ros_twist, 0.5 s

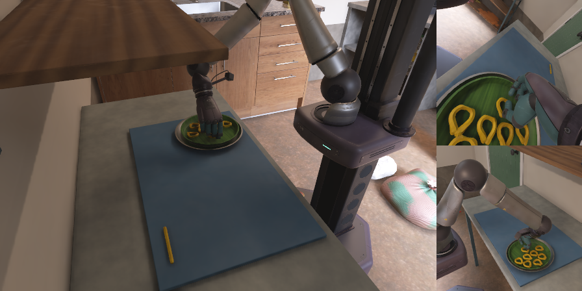R 417 -163 31, 0 0 -100, 12 99 0, 4, tips 17 33 106, 18 61 108, 6 44 72, -10 40 65, -22 40 58. Base. Camera 766 574 586, -36 -73 -59, -90 44 -1

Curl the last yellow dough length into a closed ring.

twist: {linear: {x: 0.001, y: 0.000, z: 0.053}, angular: {x: 0.00, y: 0.00, z: 0.00}}
gripper: {position: 0.004}
thumb: {thumb_x: 0.000, thumb_y: 0.000, thumb_z: 0.000}
index: {index_x: 0.000, index_y: 0.000, index_z: 0.000}
middle: {middle_x: 0.002, middle_y: 0.000, middle_z: 0.002}
ring: {ring_x: 0.000, ring_y: 0.000, ring_z: 0.003}
little: {little_x: -0.001, little_y: -0.002, little_z: 0.003}
cmd_vel: {linear: {x: 0.000, y: 0.000}, angular: {z: 0.000}}
